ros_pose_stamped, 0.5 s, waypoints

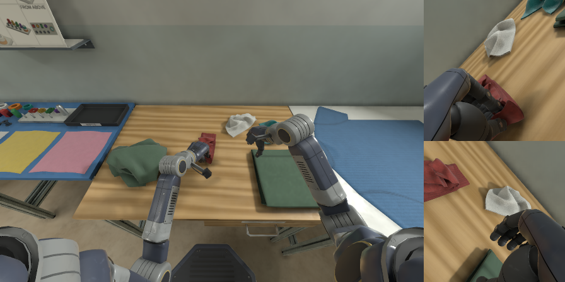R 495 -171 243, 0 0 -100, 97 25 -1, 55, tips 15 12 124, 21 82 125, 4 82 125, -13 82 122, -28 84 109. L 513 31 148, 27 -15 -95, -85 43 -31, 1, tips 15 -35 125, 21 -53 126, 1 -51 126, -12 -47 122, -27 -49 109. Base. Head 0 49. Camera 111 0 726, 66 0 -75, 0 -100 0
right_pose: {position: {x: 0.4953, y: -0.1710, z: 0.2426}, orientation: {x: -0.612, y: -0.791, z: 0.003, w: 0.001}}
right_gripper: {position: 0.0547}
right_thumb: {thumb_x: 0.0152, thumb_y: 0.0121, thumb_z: 0.1243}
right_index: {index_x: 0.0209, index_y: 0.0820, index_z: 0.1254}
right_middle: {middle_x: 0.0040, middle_y: 0.0816, middle_z: 0.1252}
right_ring: {ring_x: -0.0126, ring_y: 0.0822, ring_z: 0.1217}
right_little: {little_x: -0.0280, little_y: 0.0841, little_z: 0.1090}
left_pose: {position: {x: 0.5130, y: 0.0306, z: 0.1485}, orientation: {x: -0.517, y: 0.841, z: -0.135, w: 0.078}}
left_gripper: {position: 0.0015}
left_thumb: {thumb_x: 0.0153, thumb_y: -0.0351, thumb_z: 0.1251}
left_index: {index_x: 0.0212, index_y: -0.0526, index_z: 0.1263}
left_middle: {middle_x: 0.0013, middle_y: -0.0506, middle_z: 0.1262}
left_ring: {ring_x: -0.0123, ring_y: -0.0471, ring_z: 0.1220}
left_little: {little_x: -0.0271, little_y: -0.0487, little_z: 0.1093}
base: {forward: 0.0000, left: 0.0000, turn_left: 0.000}
head: {pan: 0.002, tilt: 0.852}

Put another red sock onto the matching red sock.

right_pose: {position: {x: 0.4953, y: -0.1714, z: 0.2427}, orientation: {x: -0.612, y: -0.791, z: 0.002, w: 0.001}}
right_thumb: {thumb_x: 0.0152, thumb_y: 0.0117, thumb_z: 0.1243}
right_index: {index_x: 0.0206, index_y: 0.0825, index_z: 0.1252}
right_middle: {middle_x: 0.0039, middle_y: 0.0817, middle_z: 0.1249}
right_ring: {ring_x: -0.0132, ring_y: 0.0823, ring_z: 0.1221}
left_pose: {position: {x: 0.5488, y: 0.0291, z: 0.1896}, orientation: {x: -0.599, y: 0.800, z: -0.027, w: 0.014}}
left_gripper: {position: 0.0000}
left_thumb: {thumb_x: 0.0202, thumb_y: -0.0729, thumb_z: 0.1063}
left_index: {index_x: 0.0187, index_y: -0.0287, index_z: 0.1151}
left_middle: {middle_x: 0.0047, middle_y: -0.0395, middle_z: 0.1198}
left_ring: {ring_x: -0.0123, ring_y: -0.0469, ring_z: 0.1219}
left_little: {little_x: -0.0271, little_y: -0.0487, little_z: 0.1094}
base: {forward: -0.0002, left: -0.0001, turn_left: 0.000}
head: {pan: 0.001, tilt: 0.852}
